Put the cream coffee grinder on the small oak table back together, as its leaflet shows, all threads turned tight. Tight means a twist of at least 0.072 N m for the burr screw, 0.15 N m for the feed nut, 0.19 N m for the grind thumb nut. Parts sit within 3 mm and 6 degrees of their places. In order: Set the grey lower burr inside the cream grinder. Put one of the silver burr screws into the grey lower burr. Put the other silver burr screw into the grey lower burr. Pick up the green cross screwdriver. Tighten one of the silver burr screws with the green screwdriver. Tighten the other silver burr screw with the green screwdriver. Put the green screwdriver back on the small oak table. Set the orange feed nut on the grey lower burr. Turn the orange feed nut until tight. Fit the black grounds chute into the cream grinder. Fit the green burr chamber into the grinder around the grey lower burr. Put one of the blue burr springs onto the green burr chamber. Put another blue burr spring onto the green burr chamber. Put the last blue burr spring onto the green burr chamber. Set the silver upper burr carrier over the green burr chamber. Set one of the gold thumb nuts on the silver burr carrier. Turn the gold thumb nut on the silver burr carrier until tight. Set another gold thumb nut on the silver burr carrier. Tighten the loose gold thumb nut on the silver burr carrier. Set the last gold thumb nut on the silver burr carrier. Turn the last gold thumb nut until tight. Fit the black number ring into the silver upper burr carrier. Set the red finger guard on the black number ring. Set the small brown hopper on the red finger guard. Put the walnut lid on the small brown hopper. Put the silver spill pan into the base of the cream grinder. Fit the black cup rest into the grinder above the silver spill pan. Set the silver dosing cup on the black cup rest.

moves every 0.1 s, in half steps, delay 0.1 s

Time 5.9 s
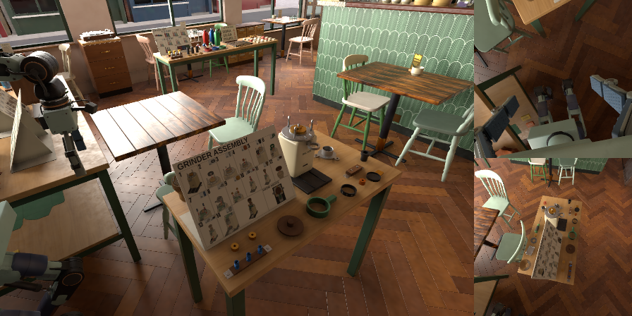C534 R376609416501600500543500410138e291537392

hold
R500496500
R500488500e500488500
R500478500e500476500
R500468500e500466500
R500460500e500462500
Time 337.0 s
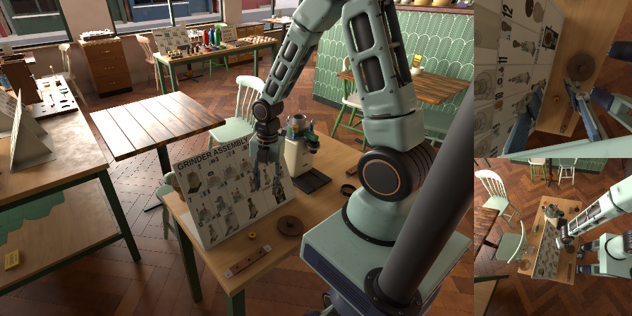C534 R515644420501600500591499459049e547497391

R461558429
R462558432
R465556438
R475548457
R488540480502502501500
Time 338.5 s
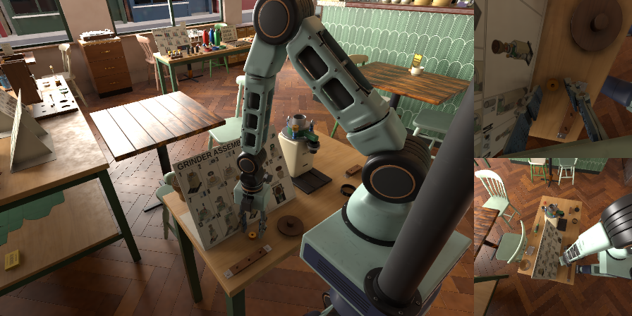C534 R503671400500600500591500459049e518514392

R500520500
hold
hold
R500500500500500500465
hold
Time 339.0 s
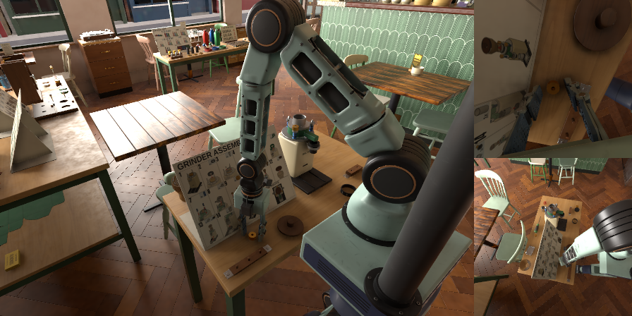C534 R503674400500600500591500459049e515518393

hold
hold
hold
hold
hold
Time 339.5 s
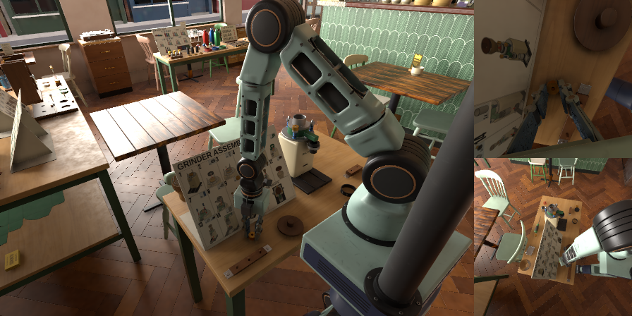C534 R503675400500600500591500459023e515518393

hold
R500480500
R504460505498502499500
R518448526498504499500
R533444548500508500500e574456519
R542440561500510500500
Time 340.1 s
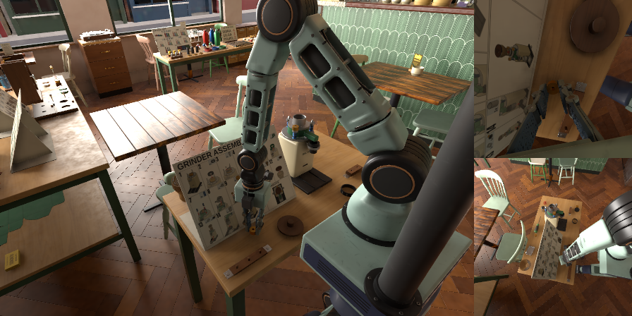C534 R505667402500600500591500458023e522512393

R546438566500512500500
R547438569500512500500
R548440567500510500500
R548440567498512499500
R545438568499512497500
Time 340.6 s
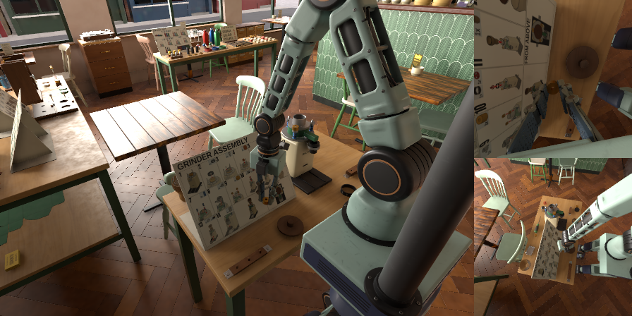C534 R517650420499600500586500449023e545500396

R547438569501512498500
R546440566500510500500
R547438569500510500500
R547440569501512498500
R548440567501512498500
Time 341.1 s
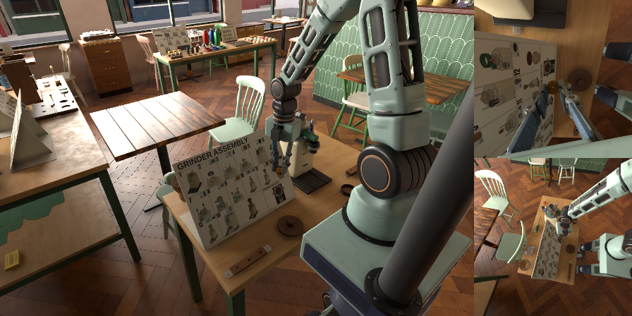C534 R530633439499600499580500440023e559495392

R548438567500512500500
R547438569500512500500
R547440569501512498500
R545440568501510498500
R548440567501510498500
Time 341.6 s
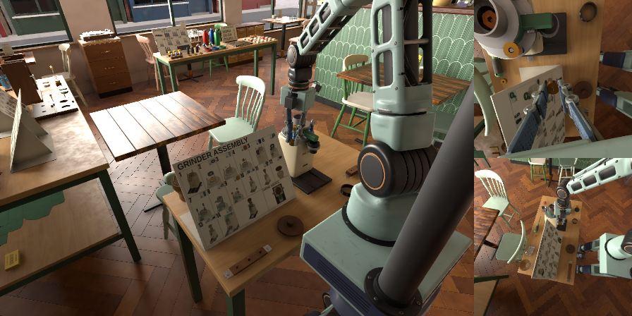C534 R543616458499600499572500431023e565494391

R551446570500512500500
R551458573500512500500
R555478580500512500500
R556496582501512498500
R555512580501512498500e520538561
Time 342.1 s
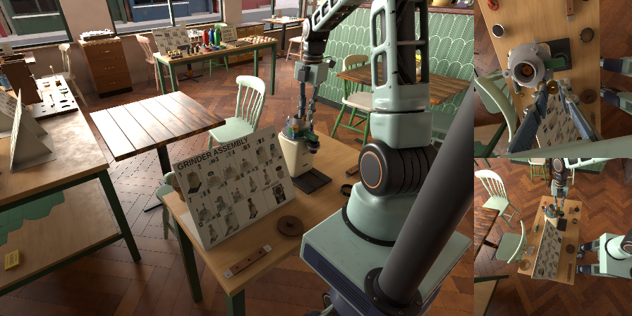C534 R557603478499600499564500423023e568498399

R551524570503510499500
R534534546
R514534521503502499500
R502522505
hold
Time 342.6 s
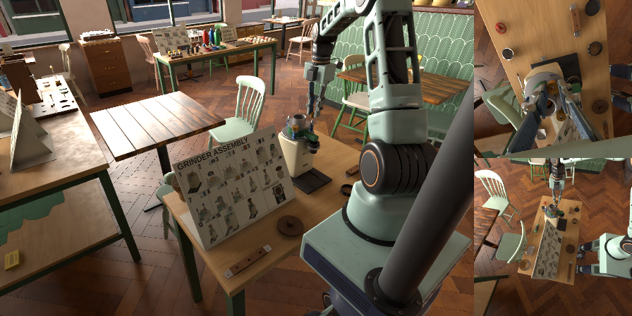C534 R568609494500600499559499419023e571507413

hold
hold
R500502500499500502500
R502506501
R502510501
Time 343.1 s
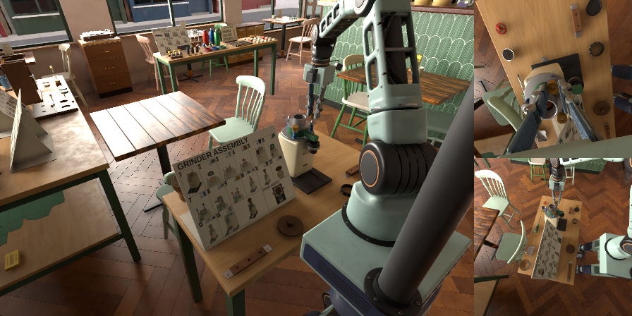C534 R568610494500600500559500419023e571507413

R499512502
R500512500
R500510500
R500510500
R500510500
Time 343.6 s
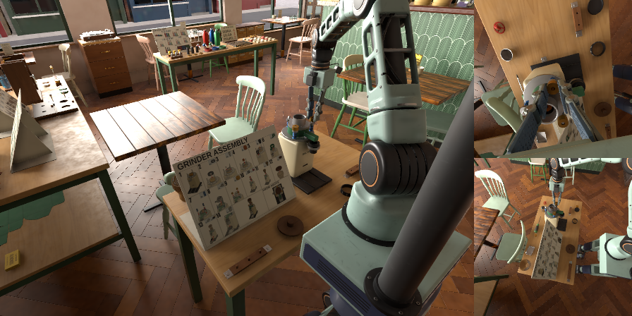C534 R568613494499600499559500419023e571508414

R500500500
hold
hold
hold
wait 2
R500500500500534500500
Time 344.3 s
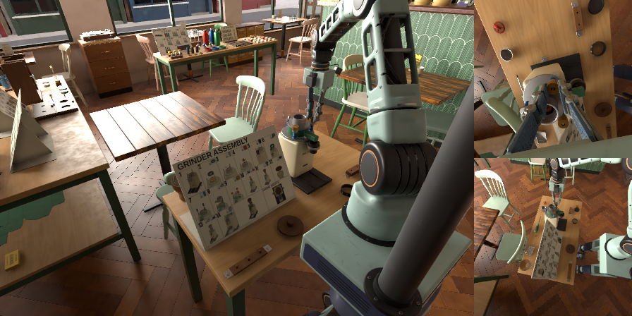C534 R568614494499600499558500419023e571508414

R500500500500568500500
R501500498500584500500
R501500498500592500500
R501500498500594500500
R501500498500594500500
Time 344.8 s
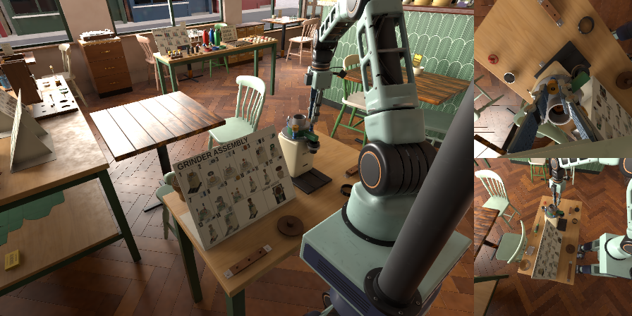C534 R568614494498600500502500400023e567508414

R501500498500590500500
R501500498500570500510
R501500498500504500500
R500500500500438500500
R499500502500402500500e529500502
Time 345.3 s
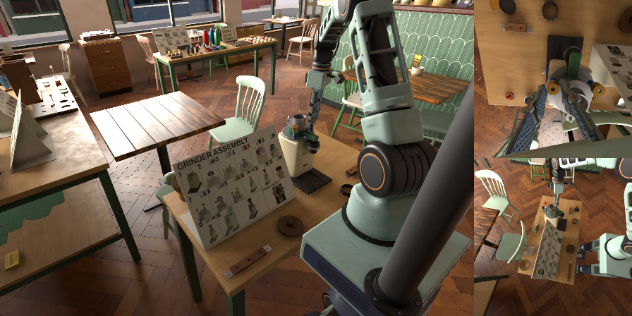C534 R568614494498600501446500416033e563508414

R499500502500388500500
R502500501500386500500
R500500500500386500500
R497500501500394500500
R499500502500414500480
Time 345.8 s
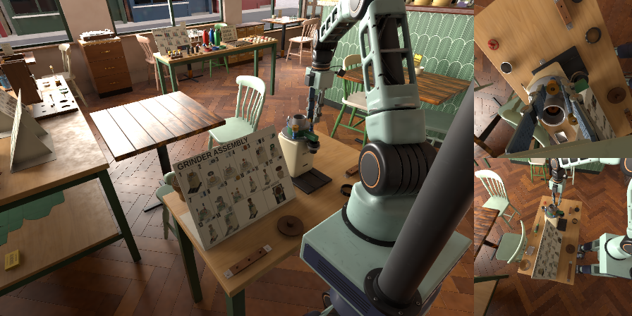C534 R568614494499600499544500410033e570508414

R500500500500484500500
R501500498500558500500
R499500497500598500500
R499500497500614500500e481498497
R501500498500616500500
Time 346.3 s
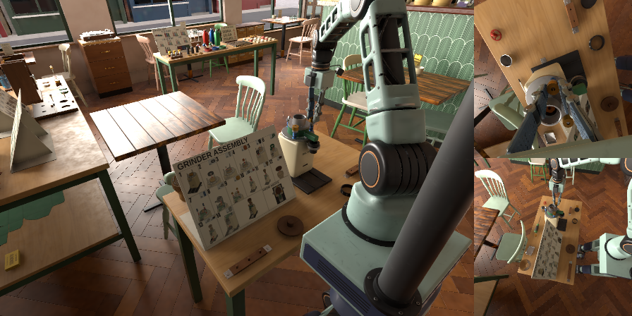C534 R568614494499600500538500408024e569508414

R501500498500616500500
R499500497500608500500
R499500497500586500510
R500500500500514500509
R500500500500442500500
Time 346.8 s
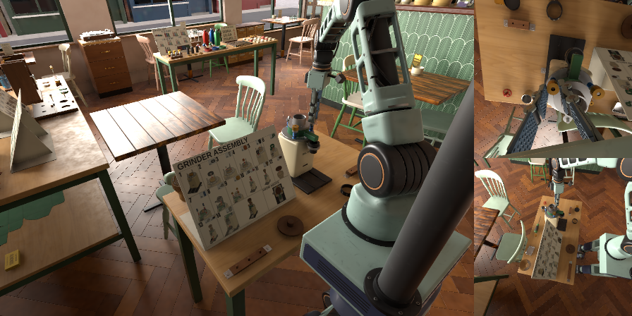C534 R568614494498600501443500418024e563508413

R502500501500402500500
R500500500500388500500
R499500502501382498500
R499498502501384498500
R499498502500394500500e530500503
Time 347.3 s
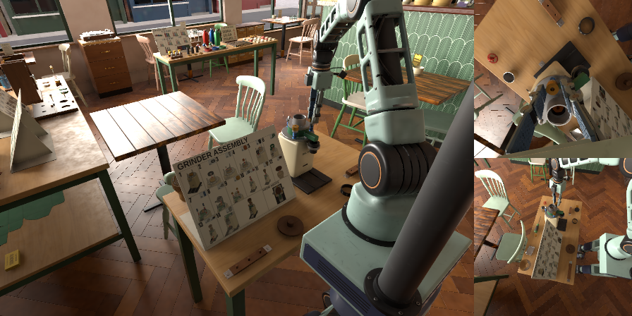C534 R568614494499600500523500403033e568508414

R500500500500418500480
R502502501500484500500
R498500499500558500500
R501500498500598500500
R501500498499612502500
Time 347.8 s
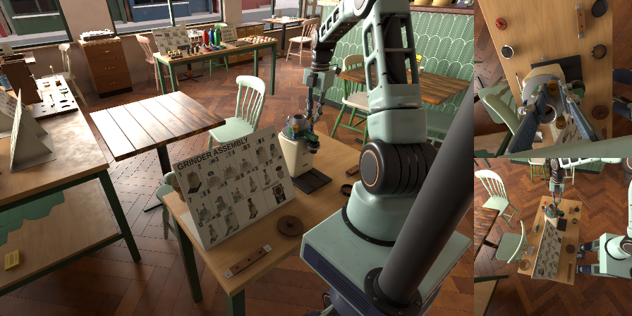C534 R568614494499600500556500417025e571508414

R501500498499616502500
R501500498500616500500
R501500498498606499500
R501500498498584499510
R501500498498514499508
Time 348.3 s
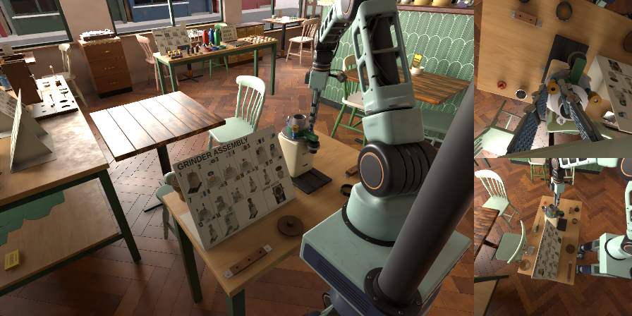C534 R568614494498600501455500411025e564508414

R500500500500442500500e520500502
R499500502500402500500
R500500500501388498500
R499500502500386500500
R499500502500386500500
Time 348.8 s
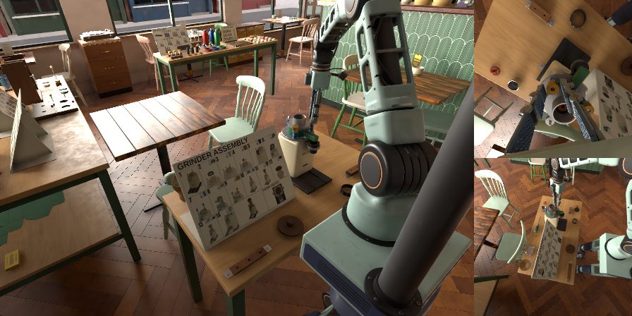C534 R568614494499600500502500400033e567508414

R500500500500394500500
R498500499500416500480
R500498500500486500500
R502500501500560500500e493500501
R502500501500598500500
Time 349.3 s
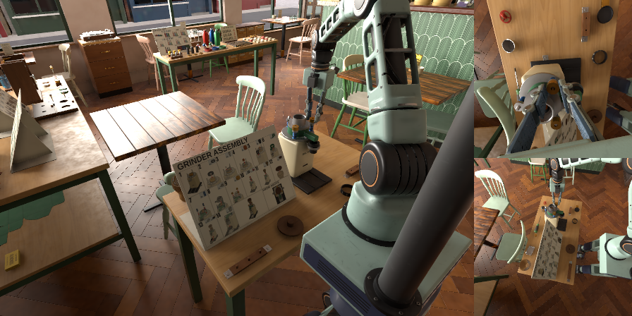C534 R568614494499600500569500427025e571508414

R501500498500612500500
R501500498500616500500
R501500498500614500500
R501500498500606500500
R501500498500586500510
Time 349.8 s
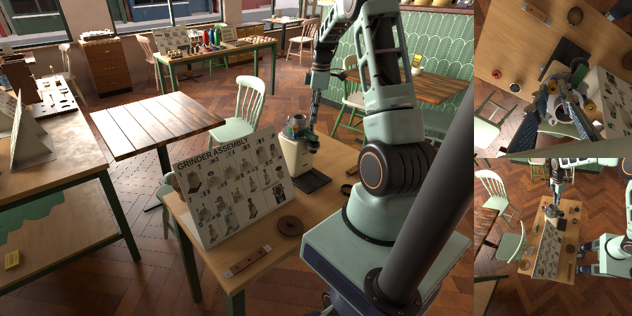C534 R568614494498600501474500403023e565508414

R501500498500514500500
R500500500500442500500
R499500502500402500500e529500504
R499500502498388499500
R500500500500384500500
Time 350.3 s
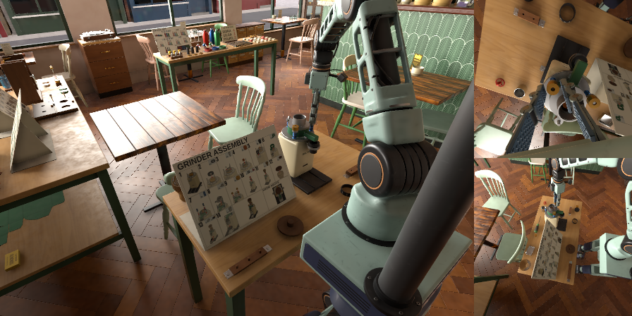C534 R568614494498600501480500402033e566508414

R500500500500384500500
R500500500500392500500
R499500502500416500480
R500500500500486500500
R500500500500556500500
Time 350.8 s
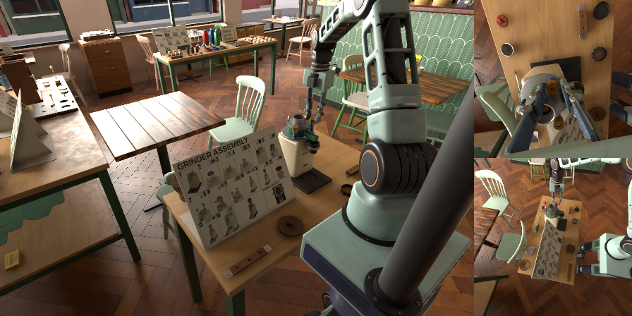C534 R568614494499600499571500430033e572508415

R501500498500594500500
R501500498500608500500e483498498
R501500498500612500500
R501500498500612500500
R501500498500602500500
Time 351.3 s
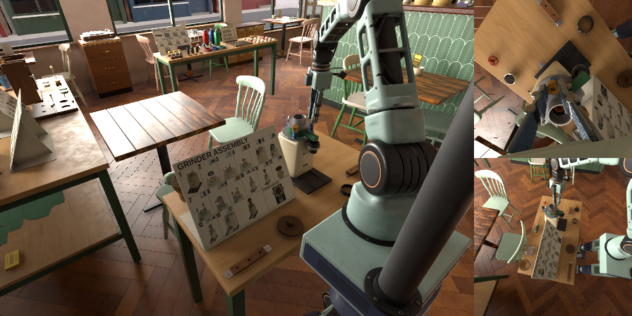C534 R568614494498600500497500400024e567508414

R501500498500588500500
R501500498500552500500
hold
hold
R501500498498500499500
